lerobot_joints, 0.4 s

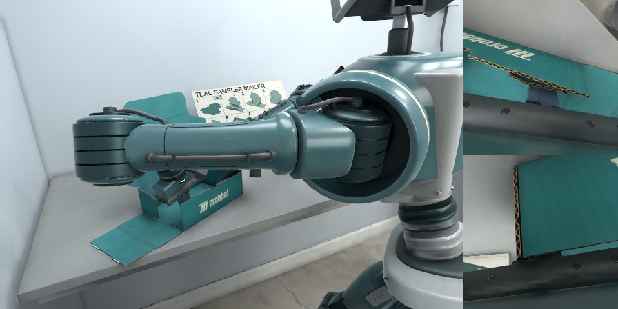R joints 79 26 -95 111 43 -86 95, 487 -59 28, 56 -5 -83, 10 100 1, 9. L joints 96 42 -109 101 102 -62 48, 455 133 26, -3 -26 -96, 11 96 -27, 0. Torso joints 364. Base. Camera -53 646 421, 54 -77 -33, -83 -56 -7
{"right_j1.pos": 79.4, "right_j2.pos": 25.6, "right_j3.pos": -95.3, "right_j4.pos": 110.6, "right_j5.pos": 43.3, "right_j6.pos": -85.9, "right_j7.pos": 94.8, "right_grip.pos": 9, "left_j1.pos": 95.8, "left_j2.pos": 41.9, "left_j3.pos": -109.2, "left_j4.pos": 100.8, "left_j5.pos": 102.3, "left_j6.pos": -62.4, "left_j7.pos": 47.6, "left_grip.pos": 0, "t1.pos": 363.8, "forward.pos": 0.0, "left.pos": 0.0, "turn_left.pos": 0.0}

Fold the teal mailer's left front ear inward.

{"right_j1.pos": 77.7, "right_j2.pos": 25.3, "right_j3.pos": -97.6, "right_j4.pos": 109.9, "right_j5.pos": 38.9, "right_j6.pos": -84.5, "right_j7.pos": 96.5, "right_grip.pos": 7, "left_j1.pos": 96.8, "left_j2.pos": 41.8, "left_j3.pos": -108.6, "left_j4.pos": 100.4, "left_j5.pos": 103.4, "left_j6.pos": -64.2, "left_j7.pos": 47.5, "left_grip.pos": 0, "t1.pos": 362.7, "forward.pos": 0.0, "left.pos": 0.0, "turn_left.pos": 0.0}
